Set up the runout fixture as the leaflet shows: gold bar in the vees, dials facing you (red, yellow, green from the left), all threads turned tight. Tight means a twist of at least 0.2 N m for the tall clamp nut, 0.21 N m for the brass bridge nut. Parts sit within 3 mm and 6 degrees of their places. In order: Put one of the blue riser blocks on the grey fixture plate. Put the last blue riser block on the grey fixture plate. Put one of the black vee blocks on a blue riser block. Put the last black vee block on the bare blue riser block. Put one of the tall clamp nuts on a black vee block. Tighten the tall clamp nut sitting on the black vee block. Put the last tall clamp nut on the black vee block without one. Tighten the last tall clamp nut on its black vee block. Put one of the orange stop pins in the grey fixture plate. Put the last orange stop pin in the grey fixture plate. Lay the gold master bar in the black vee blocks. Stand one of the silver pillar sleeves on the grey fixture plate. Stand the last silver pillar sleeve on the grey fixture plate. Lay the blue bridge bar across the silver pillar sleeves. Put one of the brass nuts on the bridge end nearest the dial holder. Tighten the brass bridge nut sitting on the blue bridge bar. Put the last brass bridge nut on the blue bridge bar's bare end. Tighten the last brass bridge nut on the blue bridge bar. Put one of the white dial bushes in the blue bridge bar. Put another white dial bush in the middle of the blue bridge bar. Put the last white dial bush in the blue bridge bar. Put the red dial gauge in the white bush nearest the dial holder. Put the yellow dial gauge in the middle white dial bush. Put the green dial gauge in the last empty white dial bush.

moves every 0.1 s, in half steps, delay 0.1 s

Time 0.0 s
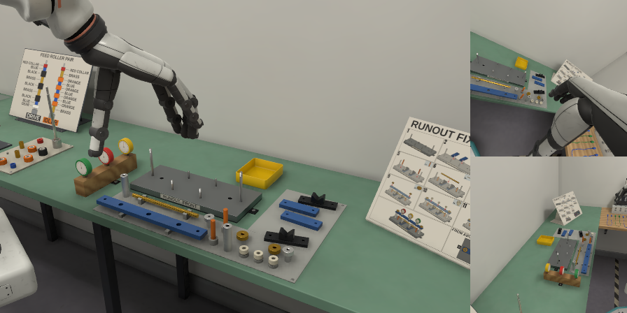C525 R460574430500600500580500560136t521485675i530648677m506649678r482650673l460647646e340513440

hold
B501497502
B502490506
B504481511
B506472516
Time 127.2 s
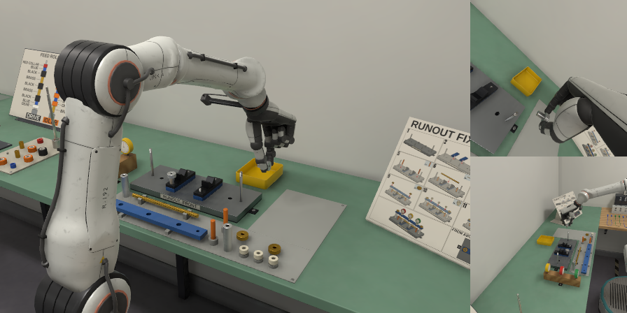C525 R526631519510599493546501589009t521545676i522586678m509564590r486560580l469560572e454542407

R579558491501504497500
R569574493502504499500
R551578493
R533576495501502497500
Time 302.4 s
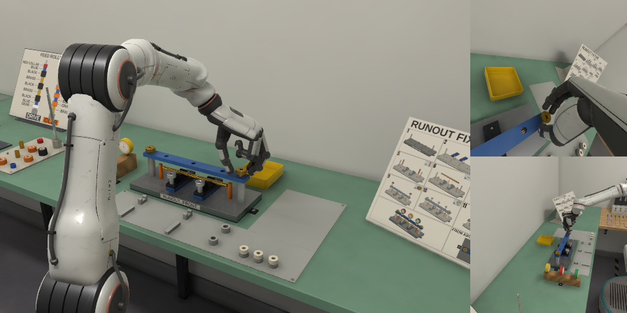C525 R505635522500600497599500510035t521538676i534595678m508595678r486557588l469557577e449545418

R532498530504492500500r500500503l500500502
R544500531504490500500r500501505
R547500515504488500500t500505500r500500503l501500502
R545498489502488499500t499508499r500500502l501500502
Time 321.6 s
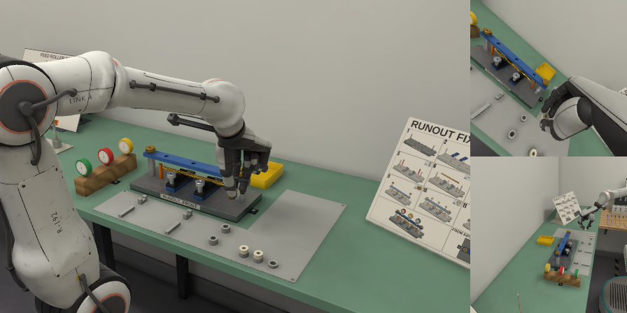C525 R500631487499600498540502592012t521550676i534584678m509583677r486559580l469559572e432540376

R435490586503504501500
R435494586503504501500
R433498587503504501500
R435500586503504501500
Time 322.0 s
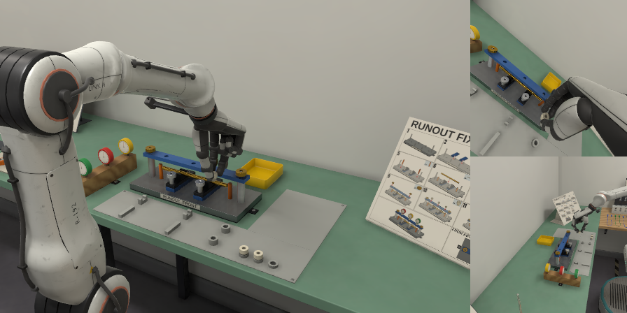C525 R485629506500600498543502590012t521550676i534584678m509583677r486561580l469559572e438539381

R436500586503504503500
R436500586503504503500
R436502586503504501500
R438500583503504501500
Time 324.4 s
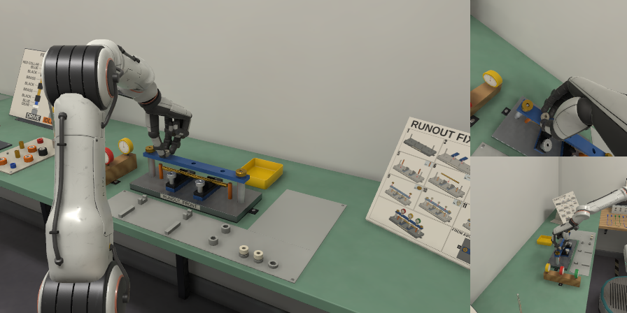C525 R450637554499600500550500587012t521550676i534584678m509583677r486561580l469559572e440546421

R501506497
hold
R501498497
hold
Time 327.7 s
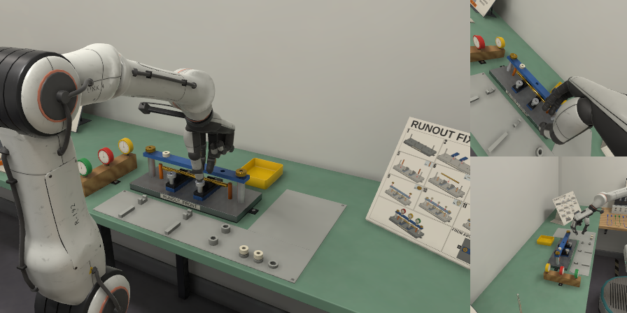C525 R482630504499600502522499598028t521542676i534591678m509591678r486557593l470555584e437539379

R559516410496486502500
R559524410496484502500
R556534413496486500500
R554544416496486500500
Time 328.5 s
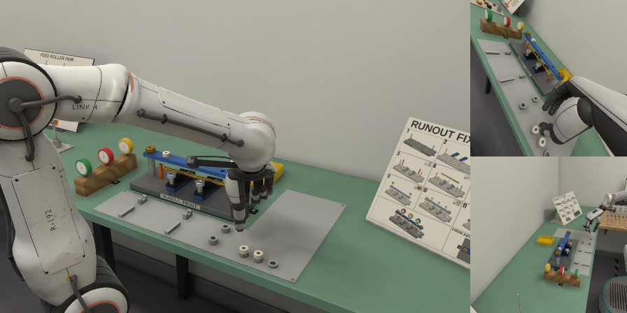C525 R505644468499600501501499600028t521542676i534591678m509591678r486557593l470555584e432540381

R504530494
R501512497
hold
hold
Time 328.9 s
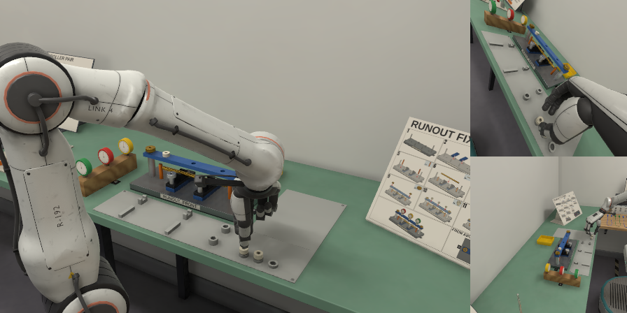C525 R507651466498600500500500600028t521542676i534591678m509591678r486557593l470555585e436539384

R500514500499500498500
R502528499
R500532500
R499526498
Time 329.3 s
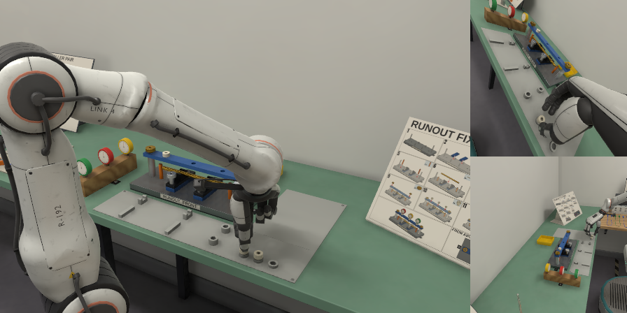C525 R507654466499600500500500600028t521542676i534591678m509591678r486557593l470555585e437539384

R499520498
R500514500
R500506500
hold
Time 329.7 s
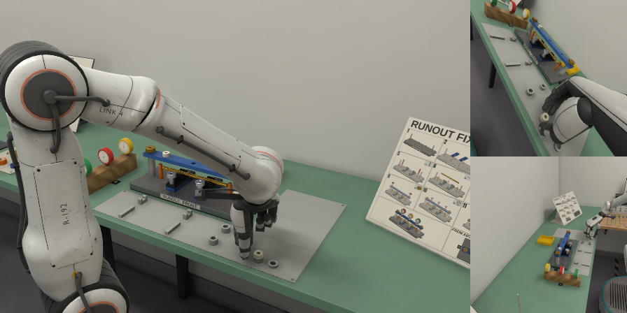C525 R507659466499600500500500600028t521542676i534591678m509591678r486557593l470555585e440539386

hold
Rt500503500i500498500m500497500
R500500500t500505500i500496500m500495500
Rm500495500
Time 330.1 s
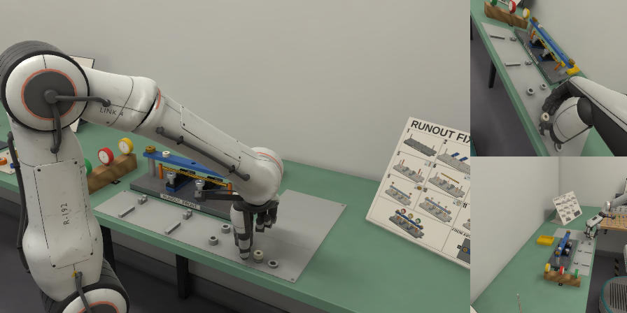C525 R507659466499600500500500600025t521543677i534590678m509589678r486557593l470555585e439539386

Rt500504500i500496500m500495500
Rt500504500i500496500m500495500
Rt500504500i500496500m500494500
Rt500499500i500496500m500499499
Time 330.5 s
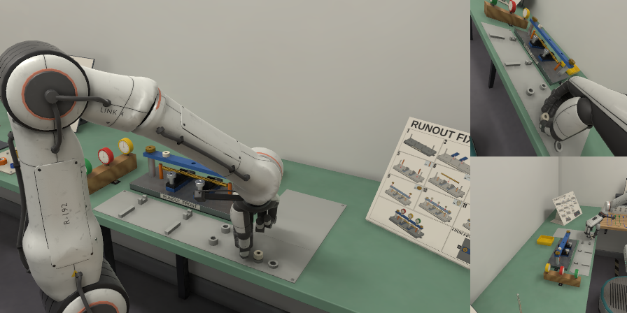C525 R507660466499600500500500600015t522548677i534585678m509584679r486557593l470555585e440539386

Rt500502499i499500500m500498499
Rt500507498i499499499m500497498r500501498l500500498
Rt501511497i499498499m499496498r500500496l501500496
R499496498t500508498m499496499r500500496l501501496
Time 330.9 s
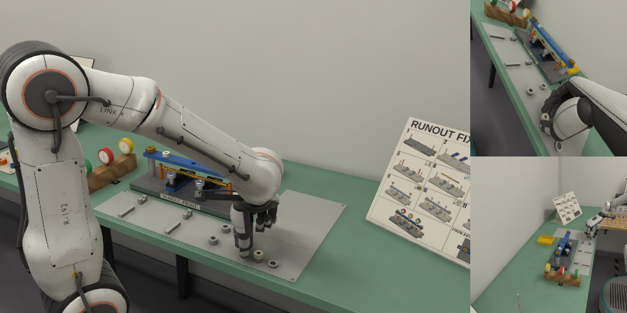C525 R507660466499600500500500600014t522548676i533585678m509583678r486557592l470555583e440539386

R500478500r500500496l501501496
R499458503r500500496l501501496
R494432516500502500500m500496498r500500496
R485418530500506500500t500507498i500496499r499501496l500501497
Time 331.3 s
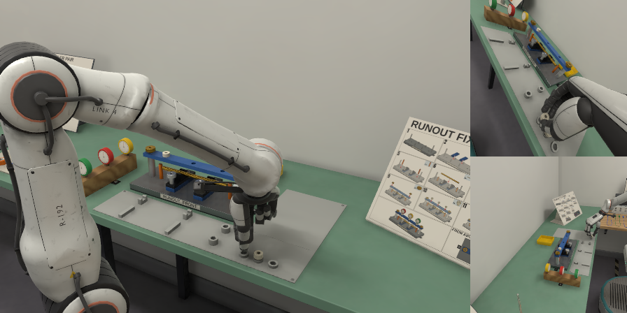C525 R506653466499600500500500600013t522549676i533585678m508582678r487557587l471557578e437539384

R476416551500510500500t500508498r499501496l500501497
R470428567500512500500t500509497m500496498r500501496l500501497
R463438581500514500500r500501497l500501497
R461452586500516500500i499495498m500495498r500502498
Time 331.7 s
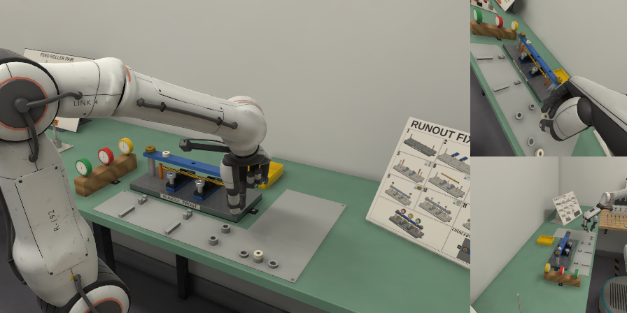C525 R501636479500600499508501600012t522550676i534584678m509582678r486558582l470558574e432540379

R457464592503518501500
R457478592503518501500r499502499l500501499
R454486596503520501500
R456494595504520500500
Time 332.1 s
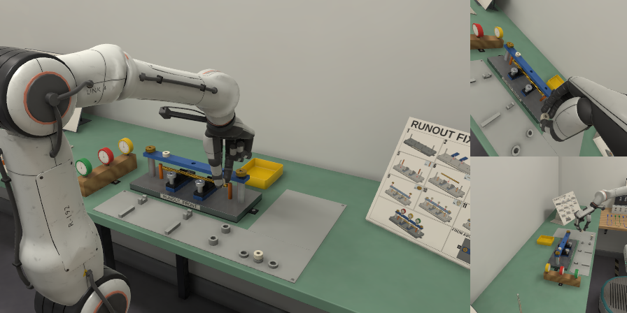C525 R493630496500600498520502598012t522549676i534584677m509582678r486560580l469559572e436539380

R455498598504518500500
R453500598502518499500
R456500595502518499500
R456500595504520500500
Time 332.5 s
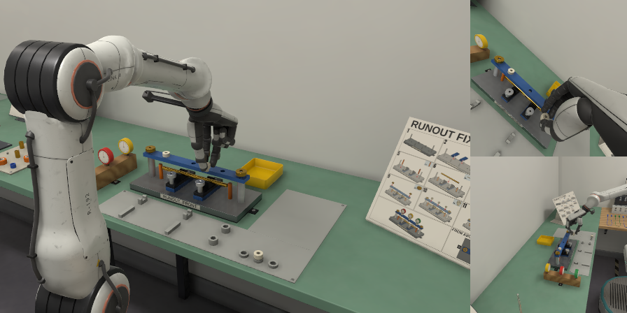C525 R481629520500600497536503593012t522549676i534584677m509582678r486560580l469560572e442539391

R459502587504518500500
R464506574502514499500
R475514554502510499500
R485522532502506499500
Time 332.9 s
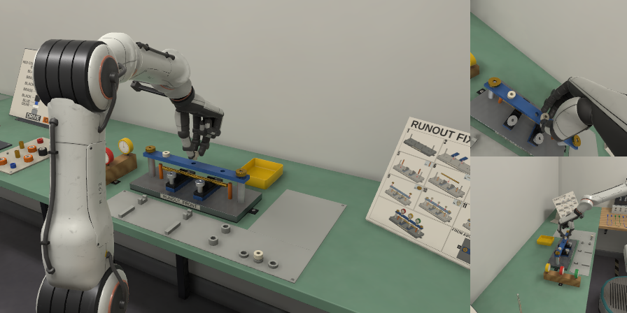C525 R472630539500600498548502588012t522549676i534584677m509582678r486560580l469560572e444541407

R496516510
hold
R500500496503500501500
Rt499509498i499496499r500501499
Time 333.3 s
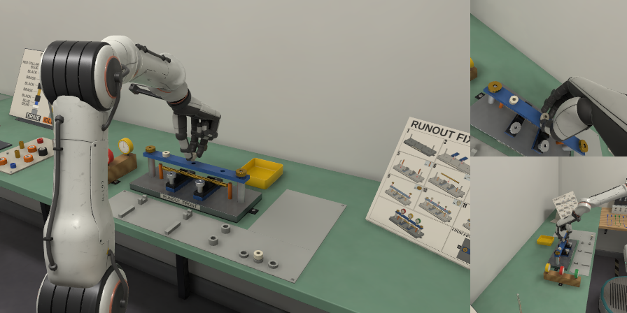C525 R471633541500600498550502587012t522549676i534584677m509582678r486560580l469560572e445543412

R501498497
hold
hold
R503498497
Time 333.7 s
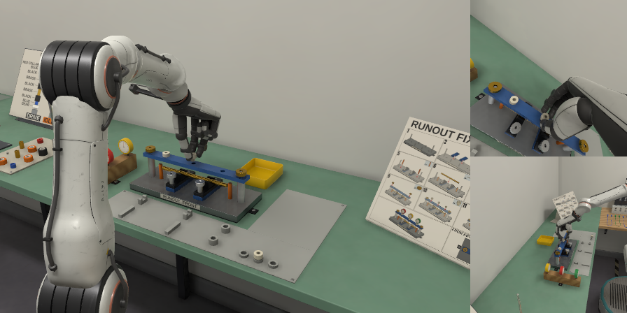C525 R471633541499600499550501587012t521549676i534584678m509582678r486561579l469560572e444542411

hold
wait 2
R501500497
R503504497502500504500
R505506496
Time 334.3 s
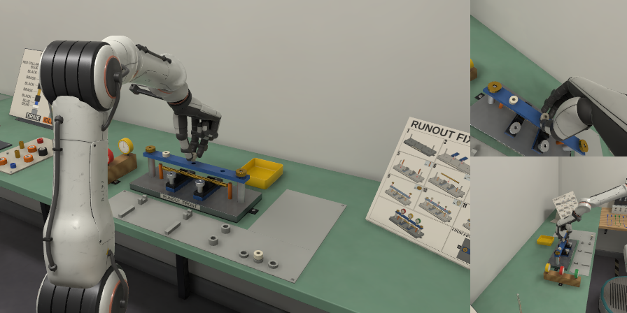C525 R471633541499600499550501587012t521549676i534584678m509582678r486561579l469560572e445542411

R503506497
R499506498
R499508498
R501508497
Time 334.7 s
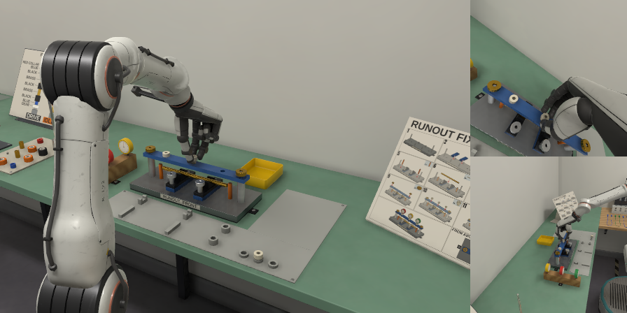C525 R472635541498600500550502587012t521549676i534584678m509582678r486561579l469560572e445543411

R501506497
R501506497
R501506497
R501506497
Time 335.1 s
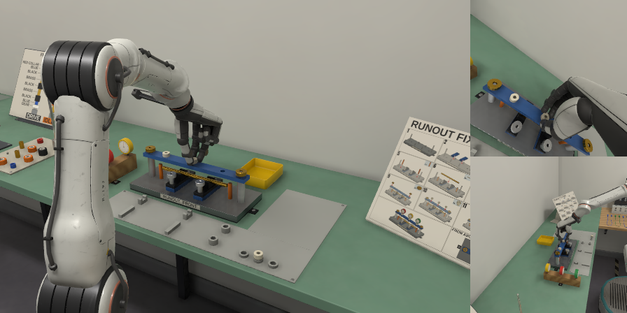C525 R472637541498600499550502587012t521549676i534584678m509582678r486561579l469560572e445543412

hold
R501498497
hold
hold
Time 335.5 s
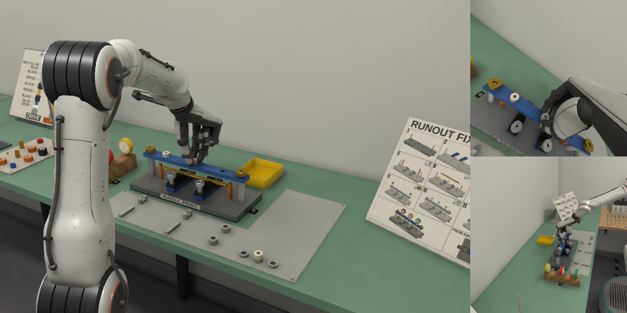C525 R472637541498600500550501587012t521549676i534584678m509582678r486561579l469560572e445543412

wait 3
Rt500505498i499498499m500498499
Rt500501500i500499500m500499500
Rt500499500i500501500m500501500
Rt500499500i500502500m500502500
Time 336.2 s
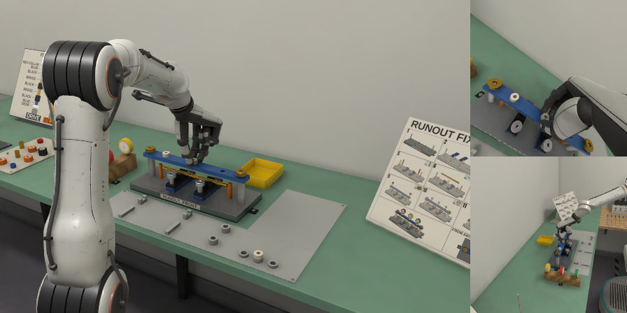C525 R472637541498600500550501587013t521548676i533584678m509582678r486561579l469560572e445543412

Rt500499500i500503500m500503500
Rt500498500i500503500m500503500
Rt500496500i500504500m500508500r500499502l500499502
Rm500509500r500497509l501497508
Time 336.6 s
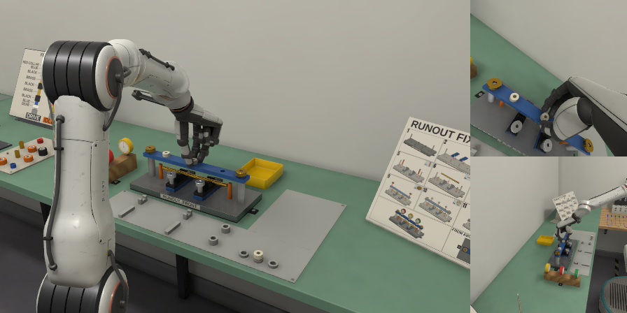C525 R472637541498600500550501587018t521546677i534587678m509584677r486561579l469560572e445543412

Rr500499507l501498505
Rm500502500r500499504l502497505
R501488493t500498500i500502500r500500503l501498504
R508468483l501498504
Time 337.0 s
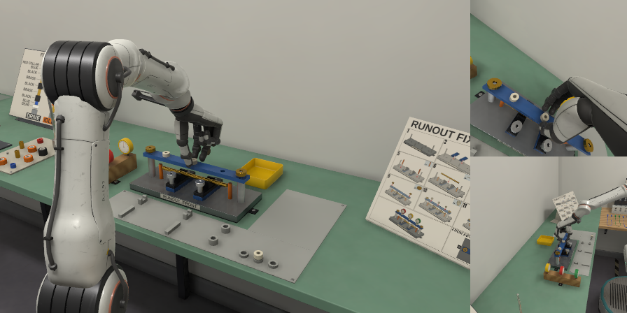C525 R472637541498600500550502587027t521543677i534590678m509593677r486559587l470556578e445543412

R519458462500496500500t500499500r500500503
R535468433500492500500r500500503l500500502
R547482411500490500500r500500503
R552492402500488500500l500501502
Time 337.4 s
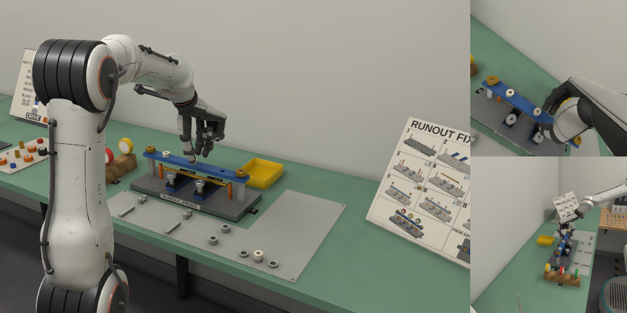C525 R476631533498600500547501588029t521542676i534592678m509592677r486558591l470554583e444541403

R552496402500488500500r500499502
R553500404498488501500
R551500405497488499500
R552500402497488499500
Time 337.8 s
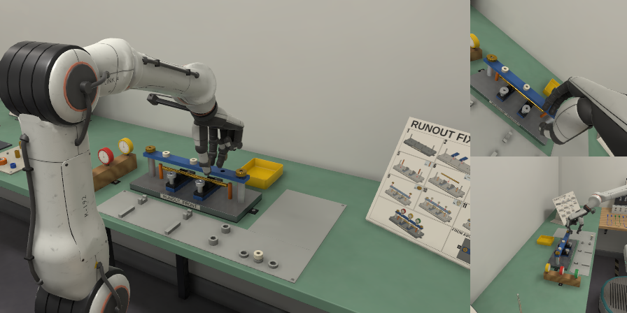C525 R487630513498600501538500592029t521541676i534592678m509592677r486557594l470555584e441539387

R550502403497490499500
R552506402497490499500
R551514406496488500500
R551522406496488500500
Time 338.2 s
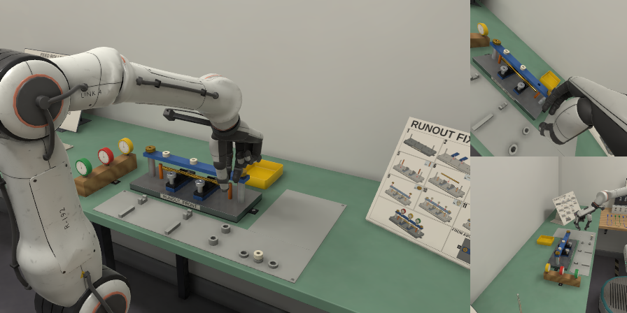C525 R499630491499600501530499595029t521541676i534592678m509592677r486557594l470555585e434540378

R550532407496488502500
R547540411498490501500
R544550420497492499500
R535560433496492500500
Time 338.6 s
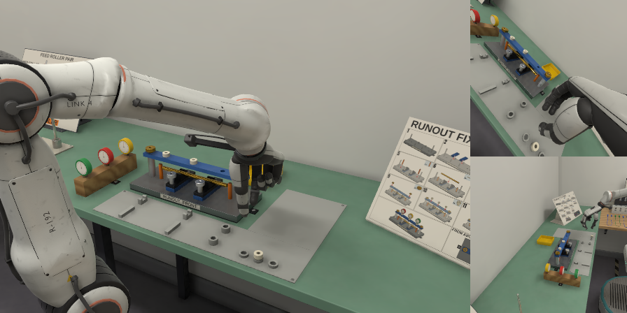C525 R509637472499600502522498598029t521541676i534592678m509592677r486557594l470555585e429540379

R524562453496494500500
R515556474
R504538490
R500516496
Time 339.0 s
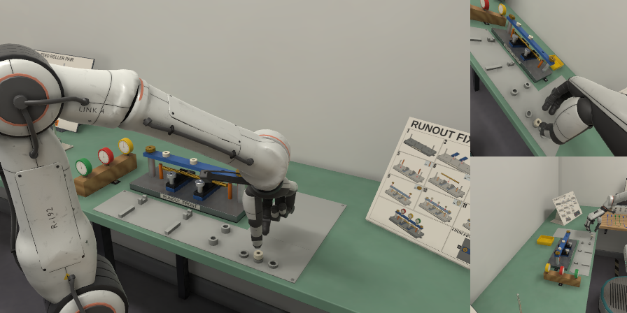C525 R515649461499600501517499598029t521541676i534592678m509592677r486557594l470555585e434539383

R499502498
hold
hold
hold
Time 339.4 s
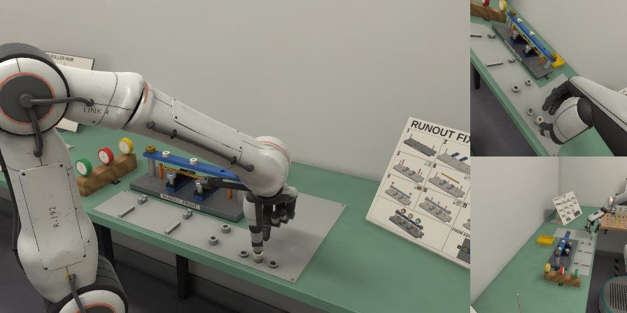C525 R515651461499600500518500598029t521541676i534592678m509592677r486557594l470555585e434539383

hold
R499500503
hold
hold
hold
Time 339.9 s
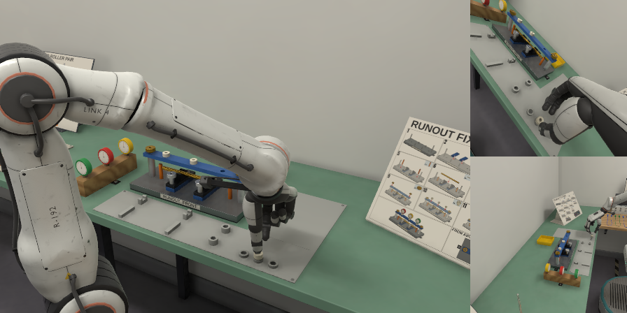C525 R515651461500600500518500598029t521541677i534592678m509592677r486557594l470555585e435539383

R499514498500498500500
R499528498499498503500
R499532498
R501526497
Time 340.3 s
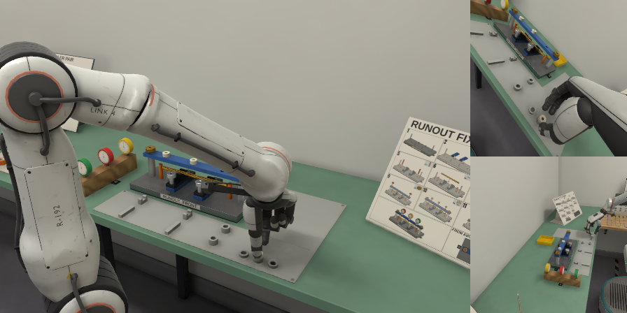C525 R515655461498600499517501599029t521541676i534592678m509592677r486557594l470555585e437539385

R499520498
R500514500
R500508500
hold
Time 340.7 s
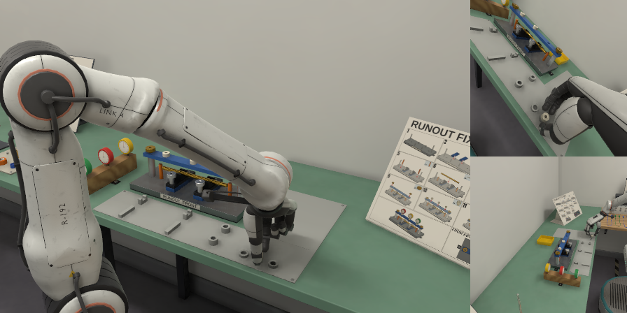C525 R515660461498600499517501599029t521541676i534592678m509592677r486557594l470555585e440539386

hold
Rt500502500i500498500m500498500
Rt500505500i500496500m500496500
hold
Rt500504500i500496500m500496500
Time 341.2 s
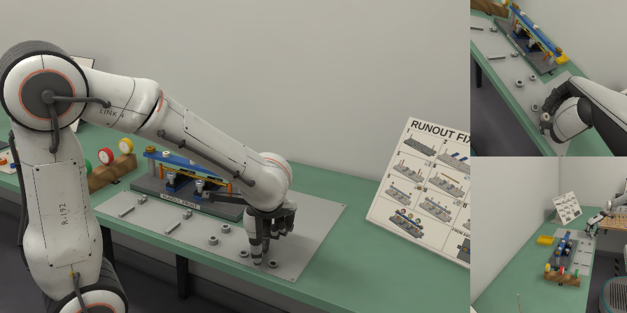C525 R515660461498600500517501599023t521545677i534589678m509589677r486557594l470555585e440539386

Rt500504500i500496500m500496500
Rt500504500i500496500m500496500
Rt500504500i500496500m500496500
Rt500499500i500501500m500496500
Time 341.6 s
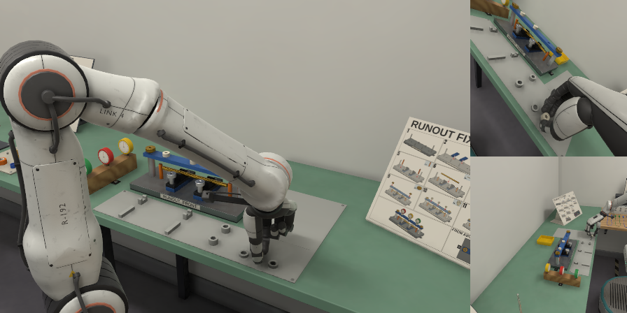C525 R515660461498600500517501599015t521549677i534585678m509585678r486557594l470555585e440539386

Rt500503499i499499500m500500499
Rt501508498i499497499m500499499r500500497l501501497
R499496498r500500496l501501496
R500478500t501505498i500498499r500500496
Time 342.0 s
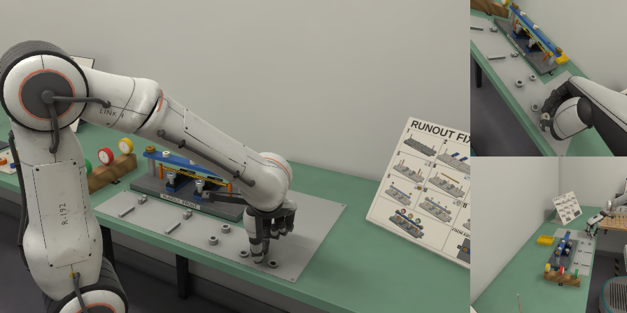C525 R515660461498600500517501599014t521550677i533585678m509585678r486557592l470556583e440539386

R499456503t500505498i500497499m500497499r500500496l501501496
R495432515500502500500r500500496
R491416530500504500500t500506499i499496499r500501496l500501497
R484416548500508500500t501508498m500496498r500501496l500501497
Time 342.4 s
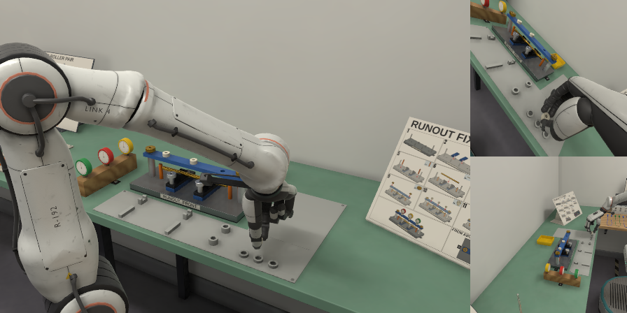C525 R514648463499600500518500598013t521550676i534585678m509585678r486557587l470557578e435539383

R479420568500510500500i499496499r499501496l500501497
R473438581500510500500t501509497i499495498r499501496l500501497
R471454591500512500500t501509498l500501497
R468468598503514501500r500502498
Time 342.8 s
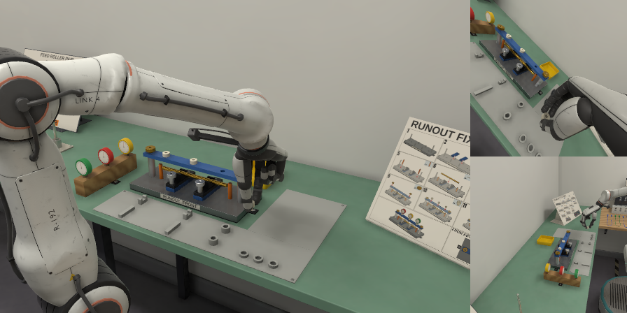C525 R509633479499600499525501597013t521550676i534584678m509584677r486558582l469559574e432540380

R468480598503516501500
R466490604503516501500i499496499r500502498
R468496603504514498500
R466500604504514498500
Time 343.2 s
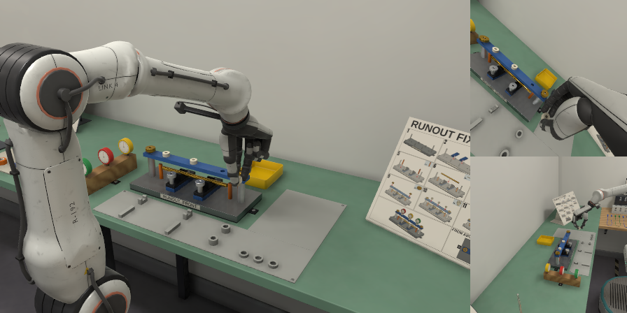C525 R502629501498600498537502593013t521550677i533584678m509584677r486560580l469559572e439539384

R465500602504514500500
R469502591504514500500
R473504581502512499500
R481514558502508499500
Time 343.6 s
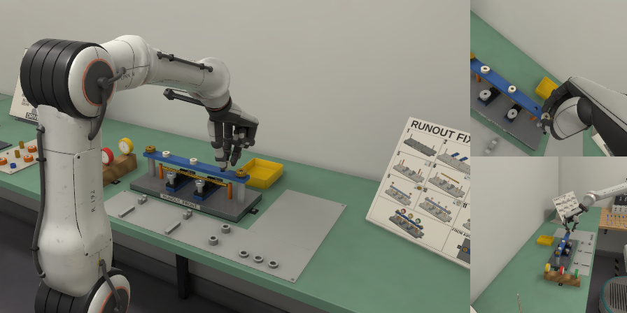C525 R495630522499600499546502589013t521551676i533585678m509585677r486561579l469559572e445540397

R488522533503506501500
R496516510
R500506500
R501500497
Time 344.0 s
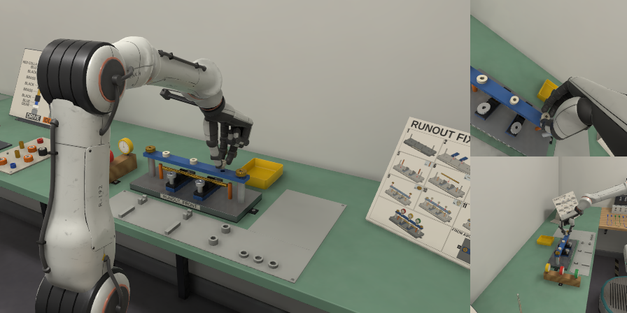C525 R492633529498600499550502587013t521551676i533585678m509585677r486561579l469559572e447541404

R501498497502500499500
hold
hold
hold
